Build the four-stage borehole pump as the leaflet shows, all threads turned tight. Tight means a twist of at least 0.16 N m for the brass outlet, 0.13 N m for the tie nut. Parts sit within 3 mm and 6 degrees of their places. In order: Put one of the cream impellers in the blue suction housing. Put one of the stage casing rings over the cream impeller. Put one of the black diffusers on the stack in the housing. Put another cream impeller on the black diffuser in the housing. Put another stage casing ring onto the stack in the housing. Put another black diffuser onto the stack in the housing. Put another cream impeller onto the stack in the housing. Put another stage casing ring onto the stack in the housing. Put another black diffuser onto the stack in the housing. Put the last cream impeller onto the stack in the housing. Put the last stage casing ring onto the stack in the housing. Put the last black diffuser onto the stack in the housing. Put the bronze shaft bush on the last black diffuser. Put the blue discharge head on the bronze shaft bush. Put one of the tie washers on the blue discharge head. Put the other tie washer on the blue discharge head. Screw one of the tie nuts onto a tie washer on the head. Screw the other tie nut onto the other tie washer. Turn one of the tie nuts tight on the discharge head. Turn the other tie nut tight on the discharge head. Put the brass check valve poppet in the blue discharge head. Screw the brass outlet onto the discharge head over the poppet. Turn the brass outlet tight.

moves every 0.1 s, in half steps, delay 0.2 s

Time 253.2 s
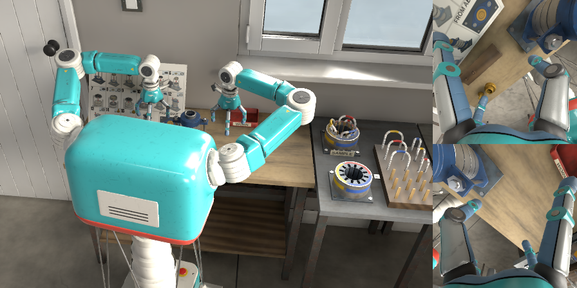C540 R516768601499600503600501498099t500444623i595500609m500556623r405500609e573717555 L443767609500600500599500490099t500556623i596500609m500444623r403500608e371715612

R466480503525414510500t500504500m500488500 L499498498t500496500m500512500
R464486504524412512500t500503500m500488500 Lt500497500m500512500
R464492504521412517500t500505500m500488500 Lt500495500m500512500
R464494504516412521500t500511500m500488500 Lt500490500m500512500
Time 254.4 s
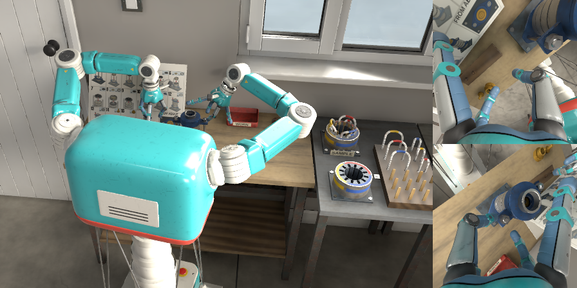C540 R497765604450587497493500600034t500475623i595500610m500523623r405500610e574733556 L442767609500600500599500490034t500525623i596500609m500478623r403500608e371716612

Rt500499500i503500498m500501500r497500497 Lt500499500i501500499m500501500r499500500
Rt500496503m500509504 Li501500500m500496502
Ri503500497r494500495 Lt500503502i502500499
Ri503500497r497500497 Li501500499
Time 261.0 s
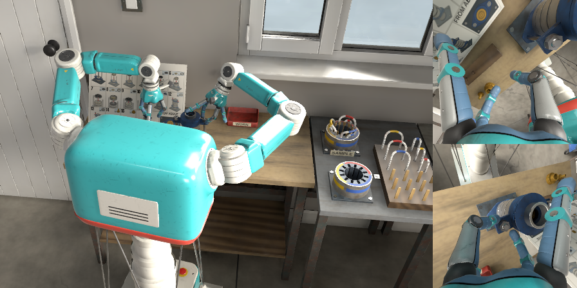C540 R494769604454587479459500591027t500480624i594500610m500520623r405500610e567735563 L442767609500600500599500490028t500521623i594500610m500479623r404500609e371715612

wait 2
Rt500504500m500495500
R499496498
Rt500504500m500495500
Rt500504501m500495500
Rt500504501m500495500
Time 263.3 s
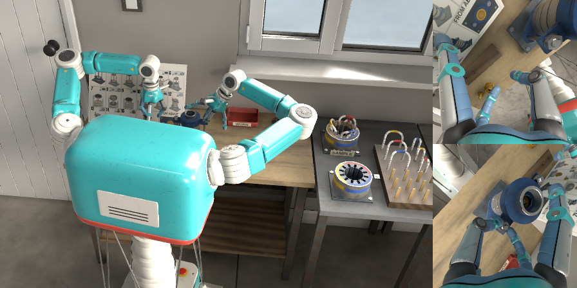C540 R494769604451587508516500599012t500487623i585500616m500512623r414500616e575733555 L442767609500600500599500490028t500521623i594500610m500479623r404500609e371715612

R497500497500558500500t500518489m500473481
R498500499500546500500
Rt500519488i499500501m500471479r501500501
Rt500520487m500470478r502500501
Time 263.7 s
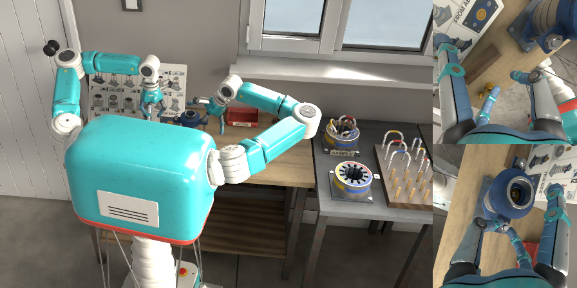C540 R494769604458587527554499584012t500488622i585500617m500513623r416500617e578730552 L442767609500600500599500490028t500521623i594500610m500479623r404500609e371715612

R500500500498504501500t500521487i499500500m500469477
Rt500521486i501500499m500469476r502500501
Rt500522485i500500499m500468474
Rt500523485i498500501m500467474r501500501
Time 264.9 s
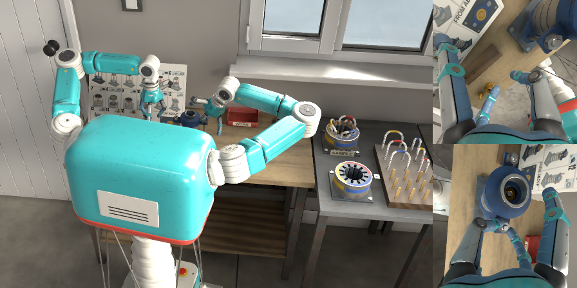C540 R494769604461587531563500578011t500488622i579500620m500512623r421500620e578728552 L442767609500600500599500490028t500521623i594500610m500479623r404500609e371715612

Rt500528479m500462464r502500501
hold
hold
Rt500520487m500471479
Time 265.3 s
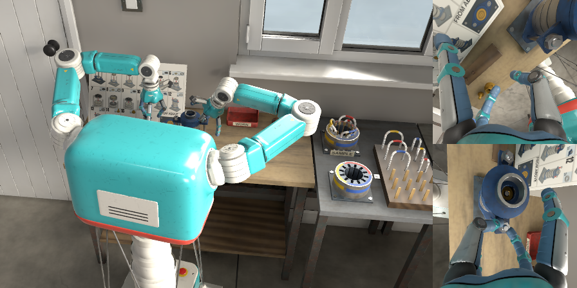C540 R494769604464587535569499573011t500488622i577500621m500512623r422500621e577727552 L442767609500600500599500490028t500521623i594500610m500479623r404500609e371715612

Rt500505498m500492497
Rt500499500m500501500r499500500
Rt500498500m500502500
Rt500497499m500504499
Rt500495500i503500499m500506500r498500499
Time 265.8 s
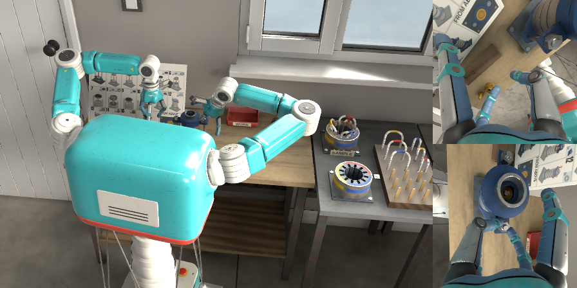C540 R494769604464587535569499572013t500486623i577500621m500513623r423500621e577727552 L442767609500600500599500490028t500521623i594500610m500479623r404500609e371715612

Rt500494500i510500495m500507500r490500494
Rt500493501i513500492m500508501r489500493
R499498498500492500500t500493502i513500491m500503501r489500493
R501496498500466500500t500494502i509500493r490500492
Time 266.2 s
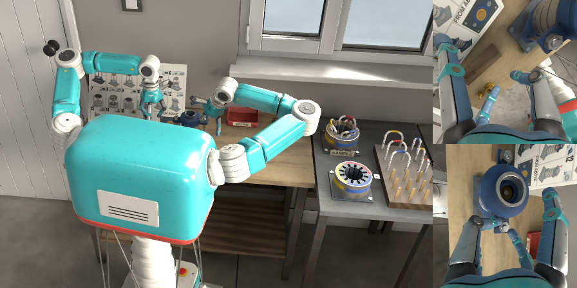C540 R494769604464587535569499572019t500484622i579500620m500516622r421500621e577727552 L442767609500600500599500490028t500521623i594500610m500479623r404500609e371715612

R502494501500442500500t500498501i507500494m500499500r492500494
R502494501500434500500t500502500
R501496502502432499500t500503500i503500498
R501496502502432499500r499500499
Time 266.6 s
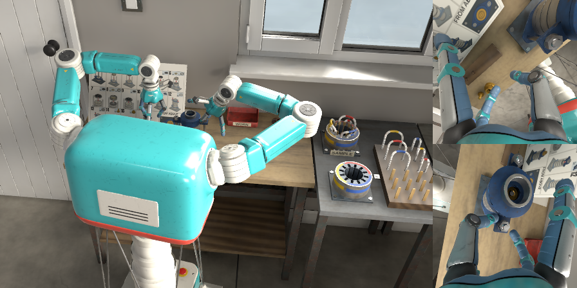C540 R494769604457587525550500586031t500476623i593500611m500521623r407500611e578728552 L443767609500600500599500490028t500521623i594500610m500479623r404500609e371715612

R499496502502432499500
R499498504502432499500
R499498504500432500500
R499498502500432500500
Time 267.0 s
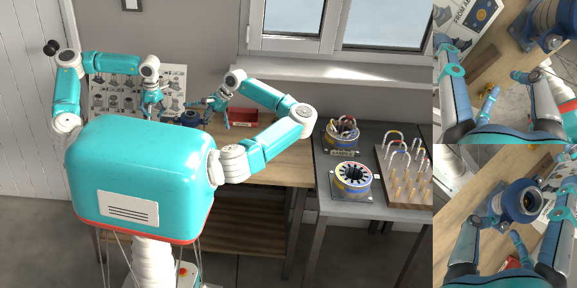C540 R494769604450587501502500600028t500479623i596500608m500520623r404500609e574733556 L443767609500600500599500490028t500521623i594500610m500479623r404500609e371715612

R496498501502440499500
R498496499502466499500
hold
hold
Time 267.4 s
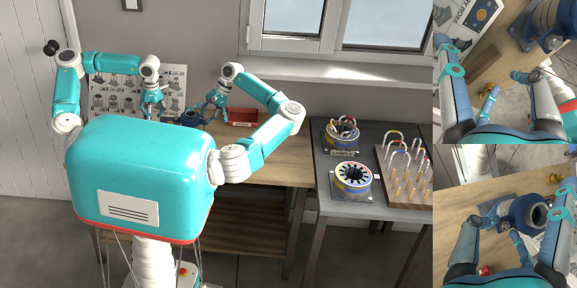C540 R494769604455586477454500589028t500479623i596500609m500520623r404500609e566735564 L442767609500600500599500490028t500521623i594500610m500479623r404500609e371715612

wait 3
Rt500502500m500499500
Rt500505500m500495500
R498498501t500505500
Rt500505500m500495500
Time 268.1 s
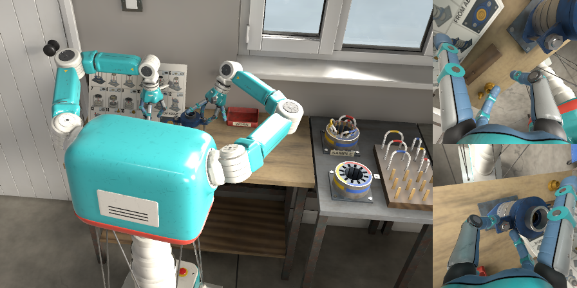C540 R494769604457587475450500587028t500479623i596500609m500520623r404500609e565735564 L442767609500600500599500490028t500521623i594500610m500479623r404500609e371715612

Rt500505500m500495500
Rt500506499m500495500
Rt500507499m500495500
Rt500506498m500497499
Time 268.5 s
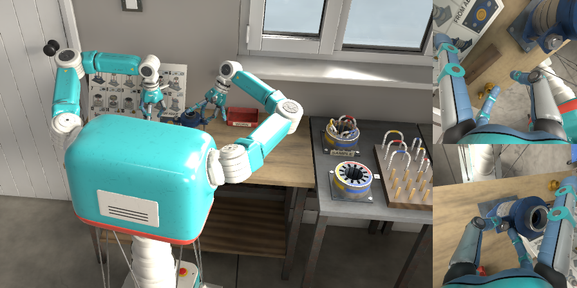C540 R494769604457587475450500587018t500484624i596500609m500515623r404500609e565735564 L442767609500600500599500490028t500521623i594500610m500479623r404500609e371715612

Rt500515492i499500501m500481489r503500502
Rt500525482i496500503m500468474r505500504
Rt500531474i494500505m500461461r505500504
Rm500462462r505500504
R500498500i495500504m500461463r505500504
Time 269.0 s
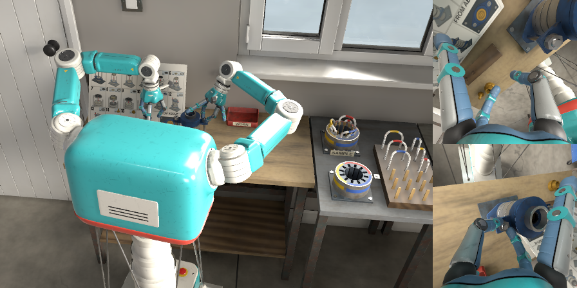C540 R494769604457587475450500587011t500487624i595500610m500512623r406500610e565735564 L442767609500600500599500490028t500521623i594500610m500479623r404500609e371715612

R498500501t500530476i495500504r505500504
Ri494500504r506500504
R499500498500516500500
R499500498500538500500r506500503
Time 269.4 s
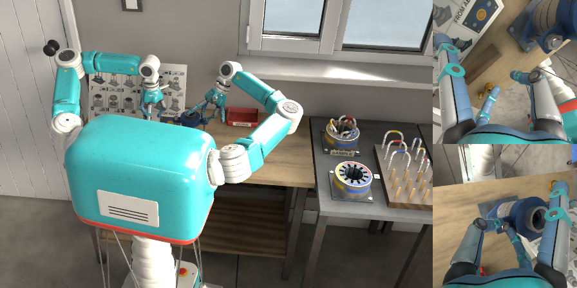C540 R494769604457587475450500587010t500488623i589500614m500511622r411500614e565735564 L442767609500600500599500490028t500521623i594500610m500479623r404500609e371715612

R499500498500544500500i496500502r506500503
R499500498500538500500i496500502m500461462r506500503e527490476
R499500498500534500500t500529477i496500502r505500503
R498500499500534500500i495500502r505500502
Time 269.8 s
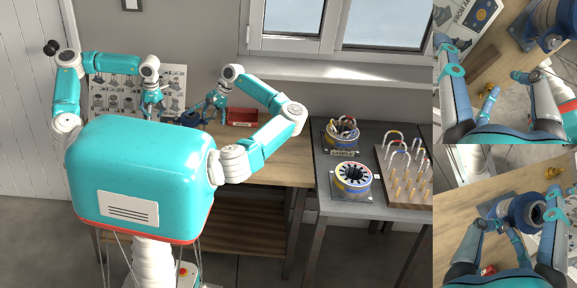C540 R494769604453587483466500594010t500488623i584500618m500512623r417500618e569735561 L443767609500600500599500490028t500521623i594500610m500479623r404500609e371715612

R498500499500534500500
R498500499500532500500i496500502r502500501
R498500501501524502500
hold
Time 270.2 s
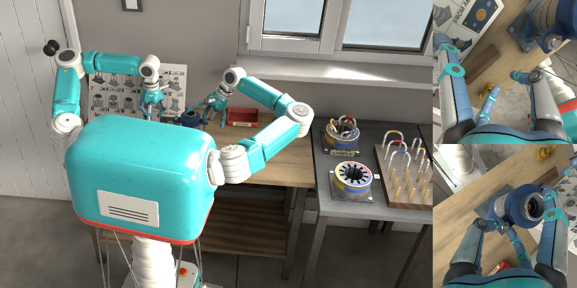C540 R494769604451587495490500600010t500488623i579500620m500512623r424500621e573733557 L443767609500600500599500490028t500521623i594500610m500479623r404500609e371715612

R498500501500504500500
hold
hold
hold
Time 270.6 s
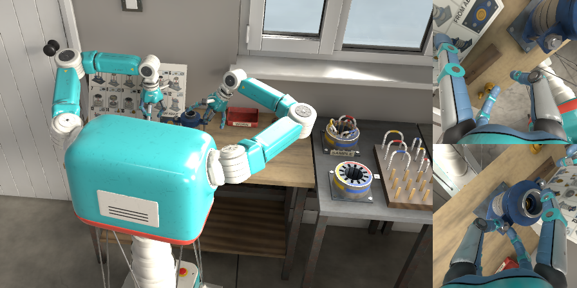C540 R494769604450587502503500600010t500488622i576500622m500512623r424500622e574732556 L443767609500600500599500490028t500521623i594500610m500479623r404500609e371715612

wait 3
R498500501500516500500
R498500501500528500500
R498500501500532500500
R498500501500532500500t500528478m500460460
R499500502500522500500
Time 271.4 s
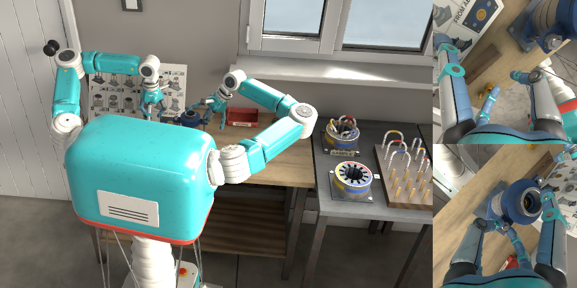C540 R494769604451587506512500599011t500489622i576500622m500512623r425500622e575732554 L443767609500600500599500490028t500521623i594500610m500479623r404500609e371715612

Rt500528479m500459458
R508508498t500525480m500465465
hold
hold
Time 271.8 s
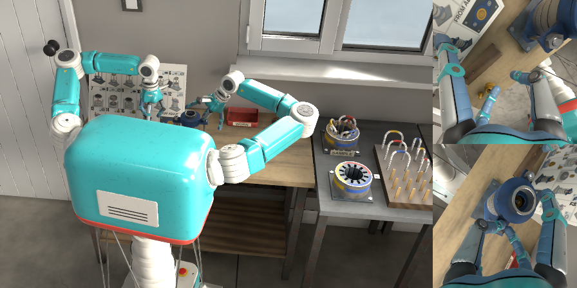C540 R493768604452586514526499597002t500493620i576500622m500508621r425500622e576730553 L442767609500600500599500490028t500521623i594500610m500479623r404500609e371715612

Rt500522483i502500499m500468470r498500499
Rt500509493i510500495m500483486r490500495
Rt500493501i514500492m500504499r483500490
Rt500487503i514500491m500512502r485500490
Rt500485504i510500493m500515503r488500491
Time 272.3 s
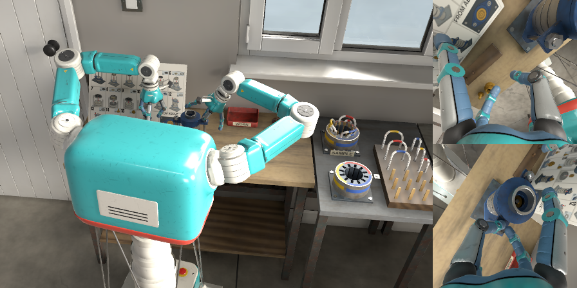C540 R493768604451586514526499596002t500492620i581500620m500508621r419500620e576730553 L442767609500600500599500490028t500521623i594500610m500479623r404500609e371715612

Rt500485505i509500493r493500494
Rt500485505m500505501
R499502498500500500500
R499496498500488500500t500501500m500499500
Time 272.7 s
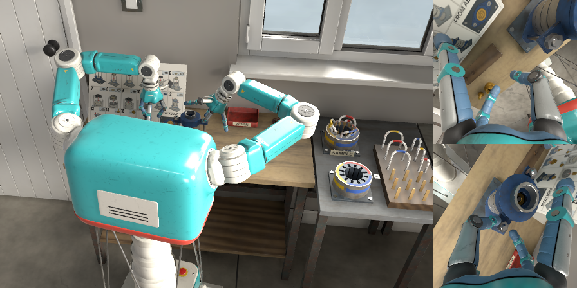C540 R494769604452587514527500596025t500482622i593500611m500520623r406500610e577730553 L442767609500600500599500490028t500521623i594500610m500479623r404500609e371715612

R502494499500464500500t500505499
R502494501500448500500
R501496502500444500500
R498496501502456499500
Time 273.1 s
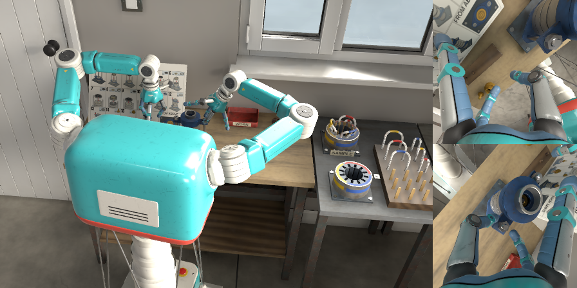C540 R494769604450587505509500600029t500478624i596500609m500521623r404500609e576732554 L443767609500600500599500490028t500521623i594500610m500479623r404500609e371715612

R498496499502478499500
hold
hold
hold
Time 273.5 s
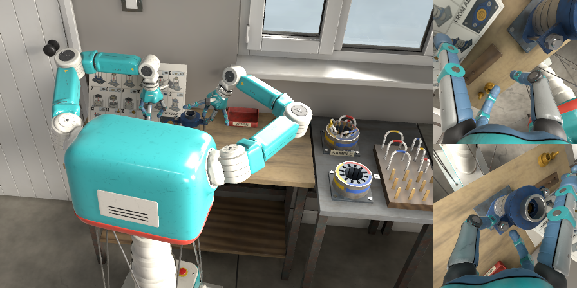C540 R494769604451587492484500599028t500479623i596500609m500520623r404500609e572734558 L442767609500600500599500490028t500521623i594500610m500479623r404500609e371715612

hold
R502498499
R501498498500498500500
R501498498
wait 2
Rt500505500m500496500
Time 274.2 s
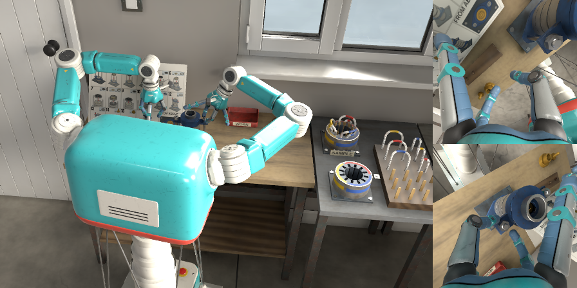C540 R494769604451587492483500599028t500479623i596500609m500520623r404500609e572734558 L442767609500600500599500490028t500521623i594500610m500479623r404500609e371715612

Rm500495500
Rt500505500m500495500
Rt500505500m500494500
Rt500505500m500494500
Rt500501500m500494500
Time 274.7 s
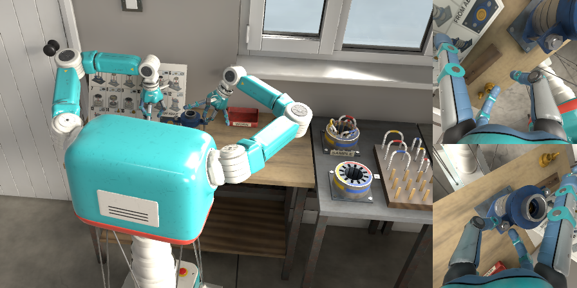C540 R494769604451587492483500599021t500483623i596500609m500517623r404500609e572734558 L442767609500600500599500490028t500521623i594500610m500479623r404500609e371715612

Rt500502499m500498499
Rt500514492i499500501m500481489r502500502
Rt500526483i496500503m500468474r504500504
Rt500532475i494500505m500461461r505500504
Rr505500504
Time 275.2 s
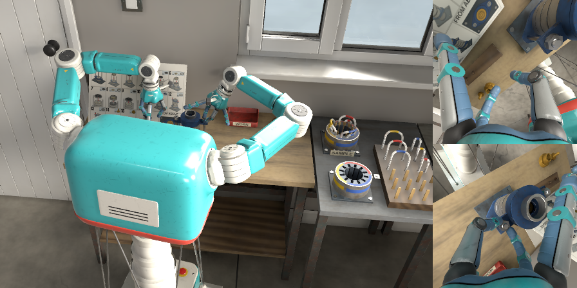C540 R494769604451587492483500599013t500486624i596500609m500512624r404500609e572734558 L442767609500600500599500490028t500521623i594500610m500479623r404500609e371715612

Ri495500504r505500504
R499498498i495500504m500461463r505500504
Ri494500504r506500504
R498500499500502500500
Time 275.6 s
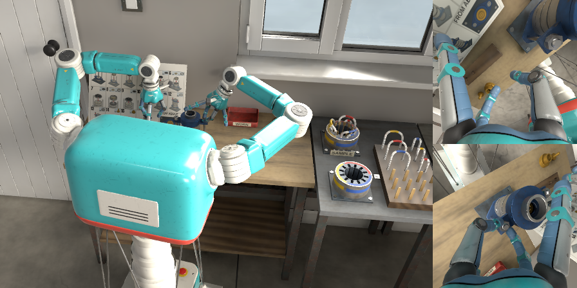C540 R494769604451587491483500599010t500488623i590500613m500511623r410500613e572734559 L442767609500600500599500490028t500521623i594500610m500479623r404500609e371715612

R498500499500520500500t500529477r504500503
R499500496500538500500i496500502r505500503
R499500496500544500500i495500503m500461462
R499500498500542500500i495500503r501500501e518484481
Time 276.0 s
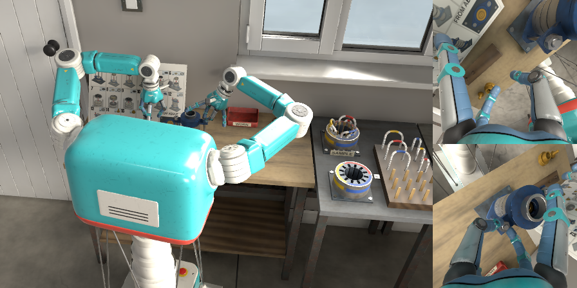C540 R494769604451587493485500599010t500488622i585500617m500512623r415500617e572734558 L443767609500600500599500490028t500521623i594500610m500479623r404500609e371715612

R498500499500540500500i495500502r501500500
R499500498500536500500
R500500500498524501500i498500501m500460461r500500499
R501502502498512501500t500528478i498500501m500459459r502500501
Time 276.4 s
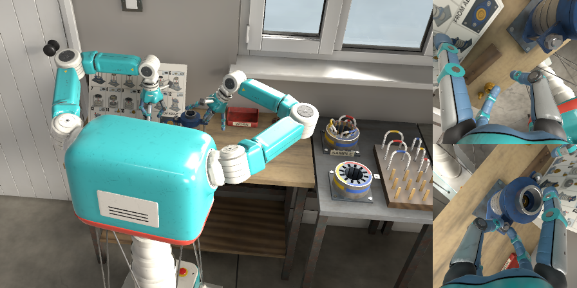C540 R494769604451587510519499598011t500489622i579500620m500513623r418500619e576731554 L442767609500600500599500490028t500521623i594500610m500479623r404500609e371716613

R508508498m500464464r504500502
hold
hold
Rt500524480m500465465
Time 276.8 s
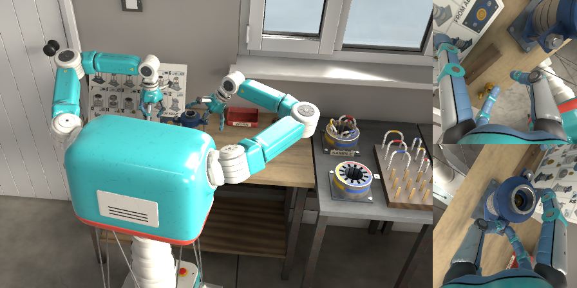C540 R493768604451586515529499596003t500492620i576500622m500508622r421500620e577730553 L442767609500600500599500490028t500521623i594500610m500479623r404500609e371716612

Rt500517487i505500497m500473476r496500498
Rt500501498i513500493m500493494r488500493
Rt500489503i515500491m500510501r485500490
Rt500487503i513500491m500513502r486500490
Rt500486504i509500493m500515503r490500492
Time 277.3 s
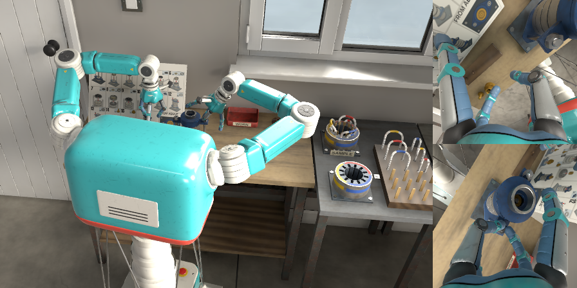C540 R493768604451586515529499596003t500492620i580500620m500508621r420500620e577730553 L442767609500600500599500490028t500521623i594500610m500479623r404500609e371716612

Rt500486505i507500494m500508502
Rt500489503
R498498499500496500500t500499500m500499500r498500499
R499496498500474500500t500504499m500499500
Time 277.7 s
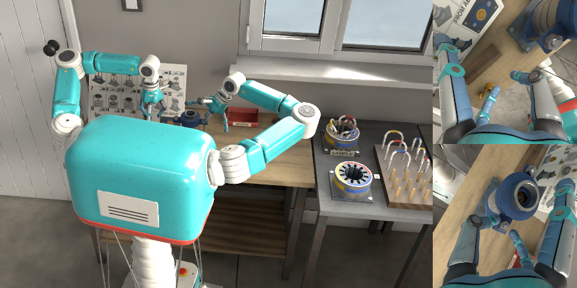C540 R494770604452587515530500596029t500478623i594500610m500521623r406500610e577730553 L443767609500600500599500490028t500521623i594500610m500479623r404500609e371716612

R502496499502452499500
R503496503502444499500
R501496502499446498500
R498498501500466500500
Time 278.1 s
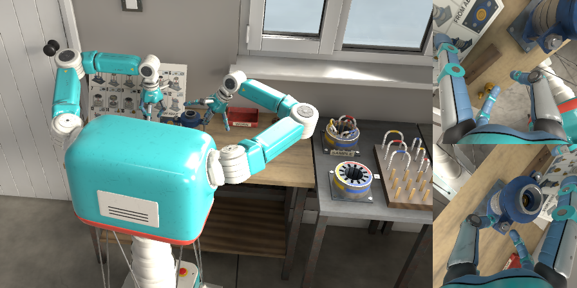C540 R494770604450587506511500599029t500478623i596500608m500520623r403500608e576732554 L443767609500600500599500490028t500521623i594500610m500479623r404500609e371716612

hold
R499496498500498500500
R499496498
hold
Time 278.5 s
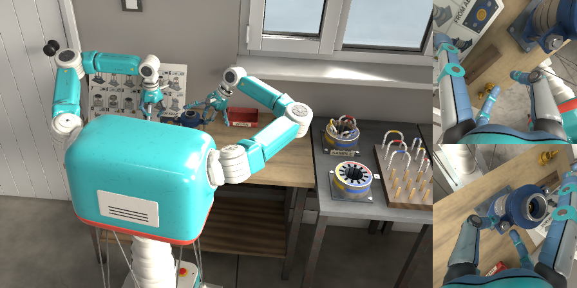C540 R494770604450587493485500599027t500479623i596500608m500520623r404500609e572734558 L442767609500600500599500490028t500521623i594500610m500479623r404500609e371716612

hold
Rt500504500m500495500
Rt500505500
R499496498t500505500m500494500
Rt500505500m500494500
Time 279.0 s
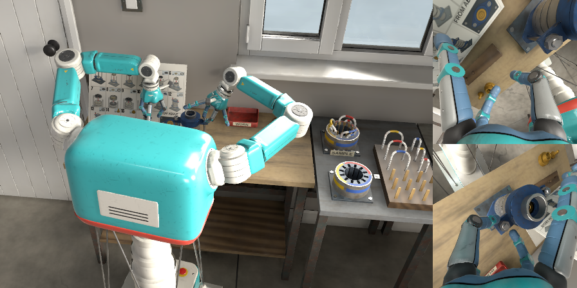C540 R494769604451587492485500599026t500480623i596500608m500520623r404500609e572734558 L442767609500600500599500490028t500521623i594500610m500479623r404500609e371716612

Rt500505500m500494500
Rt500501500m500494500
Rt500507496i499500501m500490494
Rt500519488i497500503m500473481r503500502
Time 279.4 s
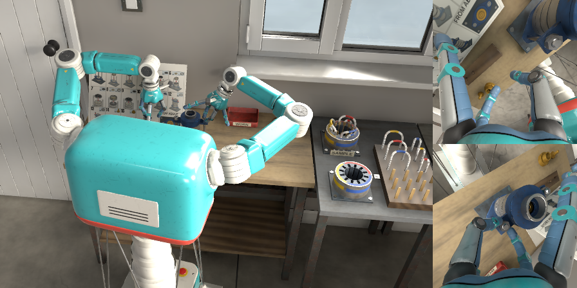C540 R494769604451587492485500599015t500485624i596500608m500514624r404500609e572734558 L442767609500600500599500490028t500521623i594500610m500479623r404500609e371716612

Rt500529478i495500504m500462464r505500504
Rt500530475i495500504m500460460r505500504
Ri495500504r505500504
Rt500530476i495500504r505500504
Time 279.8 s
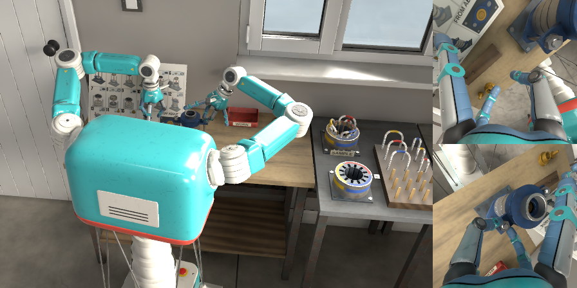C540 R494769604451587492485500599013t500486623i593500611m500513624r407500611e572734558 L443767609500600500599500490028t500521623i594500610m500479623r404500609e371716612

R498498499i495500504r505500504
R498500499i494500504r506500504
R498500499500502500500i494500504r506500504
R497500497500520500500i494500503
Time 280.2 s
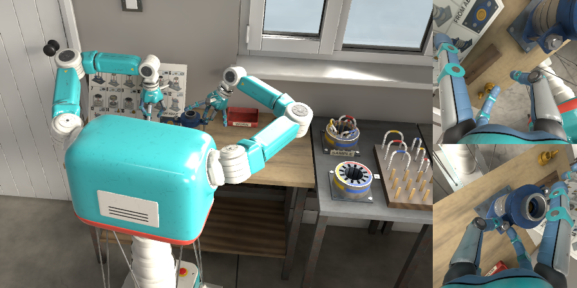C540 R494769604451587493485500599013t500486623i588500615m500513624r412500616e572734558 L443767609500600500599500490028t500521623i594500610m500479623r404500609e371716612

R497500497500538500500i494500503r504500502
R497500497500542500500i495500503
R499500498498540501500t500528478i494500503r503500501
R498500499498540501500r503500502e514484484
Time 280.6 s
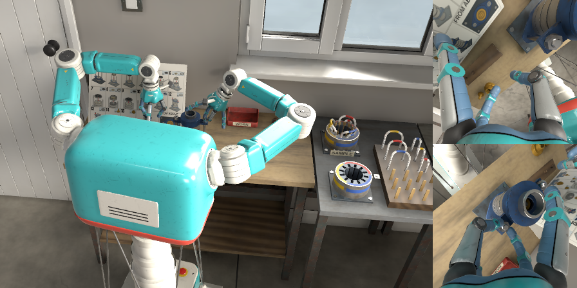C540 R494769604450587502503499600011t500488622i580500619m500513624r418500619e574733556 L443767609500600500599500490028t500521623i594500610m500479623r404500609e371716612

R498500499498538501500t500527479i497500501r504500502
R498498501498524501500
hold
R495498503500504500500
